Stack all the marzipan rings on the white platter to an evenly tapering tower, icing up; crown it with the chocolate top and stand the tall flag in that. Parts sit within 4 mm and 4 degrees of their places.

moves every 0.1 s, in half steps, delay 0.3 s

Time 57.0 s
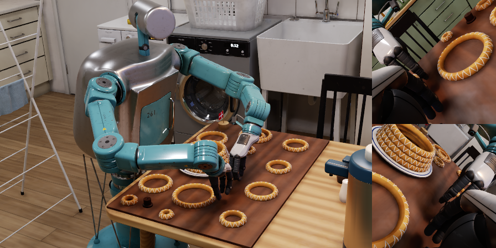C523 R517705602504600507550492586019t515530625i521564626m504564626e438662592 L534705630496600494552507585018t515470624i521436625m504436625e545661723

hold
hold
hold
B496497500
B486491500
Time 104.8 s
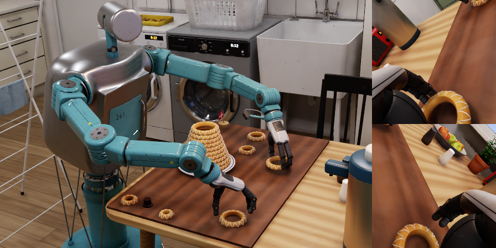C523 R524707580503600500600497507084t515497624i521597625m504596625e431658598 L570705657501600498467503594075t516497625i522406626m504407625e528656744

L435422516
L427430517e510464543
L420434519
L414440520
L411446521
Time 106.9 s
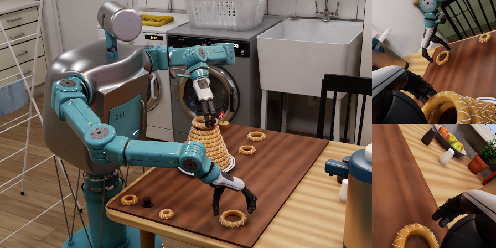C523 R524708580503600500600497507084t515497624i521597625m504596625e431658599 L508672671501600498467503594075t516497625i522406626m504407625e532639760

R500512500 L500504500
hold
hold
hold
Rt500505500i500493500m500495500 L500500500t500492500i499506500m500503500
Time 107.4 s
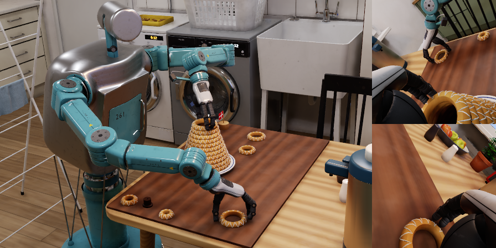C523 R524712580503600500600497507084t515497624i521597625m504596625e432660599 L508674671501600498467503594075t516497625i522406626m504407625e532641760

Lt499500500i500501500m500501500
Ri500493500m500495500 Lt500501500i500499500m500499500
Rt500504500i500493501m500495501 Lt500501500i500498500m500498500
Rt500504500i500493500m500495500 Lt500501500i500497500m500497500
Rt500499500i500499500m500495500 Lt500502500i500497500m500497500
Rt500501500m500500499 Lt500508500i500494500m500494500
Rt500508500i500497500m500499500 Lt500507500i500496500
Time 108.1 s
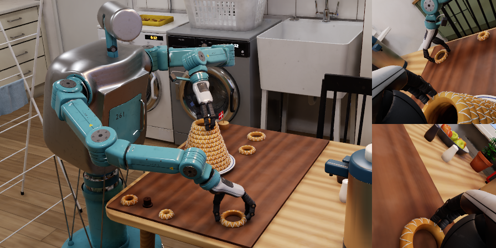C523 R524712580503600500600497507071t515503624i521588625m504590625e432660599 L508674671501600498467503594079t515499624i521404626m504405625e532641760

Rt500516500i500491500m500497500 Li500499500
Rt501519500i500488500m500495500
R500498500m500494500 L502488501
R500496500t501518499i500487499m500493499 L503464502
R500490500 L520460520
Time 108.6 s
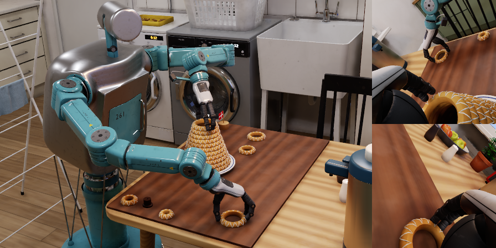C523 R524712580503600500600497507068t515505624i521587625m504588625e432660599 L508674671501600498467503594093t515507624i521400626m504399626e532641760

R500484500t501518499 L549476548
R500476503 L571502569e499506594
R501464508 L577522574
R496452525 L577534574
R491440548 L576540573
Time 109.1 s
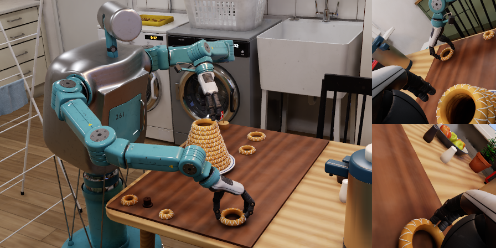C523 R524709580503600500600497508066t515505624i522585625m504586625e431658599 L517668681501600497467503594093t515507624i521400626m504399626e532639772

R488436569e469468479 L574546571
R487438580 L572550570
R486442588 L571554569
R487446590 L570556566
R487450590 L569560565
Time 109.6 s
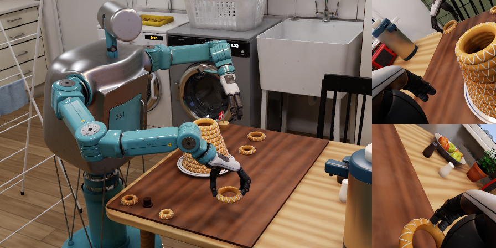C523 R522694594504600500600497507066t515505624i522585625m504586625e425652594 L537679700501600497467503594093t515507624i521400626m504399626e526645796

R485452592 L567564564
R484454593 L561566559
R486456595 L551566549
R486456595e524472508 L538560536e492506511
R486458595 L523550523
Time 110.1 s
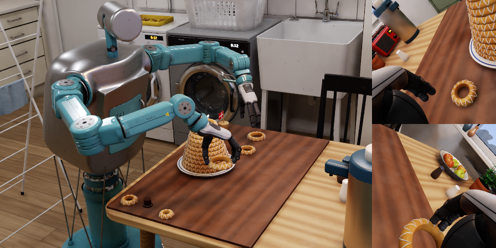C523 R517680619503600500600497507066t515505624i522585625m504586625e424647593 L555696718501600497467503594093t515507624i521400626m504399626e519649808

R485462596 L513532512
R486464598 L504516505
R485468599
R485472599
R486480595
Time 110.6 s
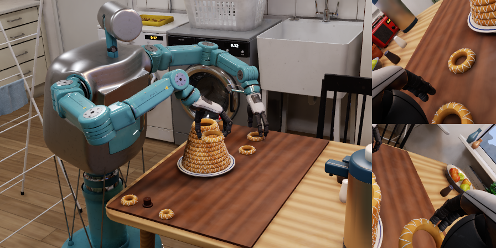C523 R513669645503600500600497507066t515505624i522585625m504586625e433640597 L561707724501600497467503594093t515507624i521400626m504399626e517651809

R486490588e545474537
R489502567e534484528
R492516544
R496518525
R497510510
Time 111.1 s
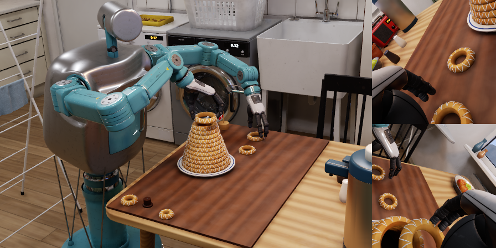C523 R509665668503600500600497507066t515505624i522585625m504586625e444634606 L560707724501600498467503594093t515507624i521400626m504399626e517651809

hold
R501500498
hold
R501504498 L500506500t500495500i500504500m500504500
R501510498 L500518500
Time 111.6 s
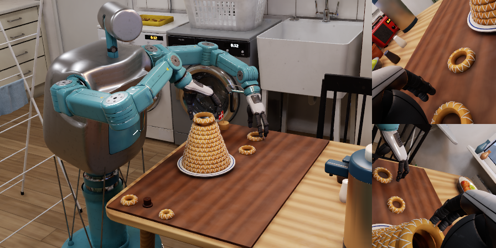C523 R508668671503600500600497507066t515505624i522585625m504586625e446636607 L560707724501600498467503594093t515507624i521400626m504399626e517651809

R501514498i498488500m501495500 L498524499t500495500i500504500m500504500
R500512500 L498524499t500496500i500503500m500505500
R500506500 L500518500t500496500i500503500
R500502500 Li500503500m500504500
Lt500497500i500501500m500501500
